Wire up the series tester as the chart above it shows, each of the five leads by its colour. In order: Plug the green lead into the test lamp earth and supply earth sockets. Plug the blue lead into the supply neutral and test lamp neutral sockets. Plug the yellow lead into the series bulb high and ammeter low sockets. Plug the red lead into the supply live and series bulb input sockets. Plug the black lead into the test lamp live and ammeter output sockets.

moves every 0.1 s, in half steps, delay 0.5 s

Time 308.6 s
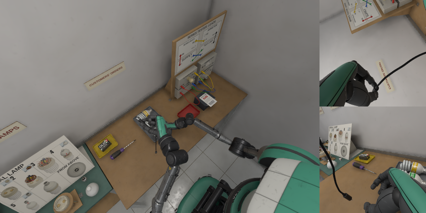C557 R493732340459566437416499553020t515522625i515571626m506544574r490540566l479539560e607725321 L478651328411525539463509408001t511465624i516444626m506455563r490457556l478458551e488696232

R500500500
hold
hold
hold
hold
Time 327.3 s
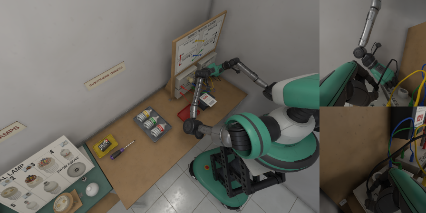C557 R606742496480559579436553444009t516530624i516564626m506544570r490541563l479539557e677704405 L587710457504575566405524479001t511465625i517443626m506456565r490458558l479459553e543713350

R532488477498504498500r500499501
R525490490498504498500
R520496504
R515500511498502500500
R511502511i500499500
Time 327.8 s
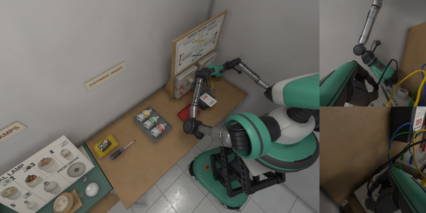C557 R610741492480559578437553444010t515530624i516564626m507544573r490541565l479539559e683708403 L587710457504575566405524479001t511465625i517443626m506456565r490458558l479459553e543713350

R507502509
hold
Ri500497499
R500500502i500496499 L500500500
hold
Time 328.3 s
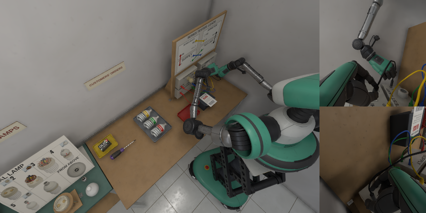C557 R615739491483560578435553445010t515530624i515565626m507544574r490540566l479539559e686708403 L587710457504575566405524479001t511465625i517443626m506456565r490458558l479459553e543713350

Ri500495499
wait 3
R503500506i501495499
R501500510
R497498510i501494499
R493496507
R487496507
R483496510502500500500i500494498
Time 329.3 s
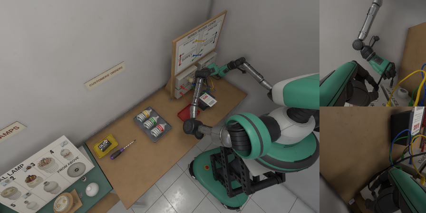C557 R615740492483560578435553445010t515530624i515565626m507544574r490540566l479539559e685708403 L587710457504575567405524479001t511465625i517443626m506456565r490458558l479459553e543713350

R483496514
R483494516i499498499
R483494516i498502501
R483492516i498504502
R483494516i497506502
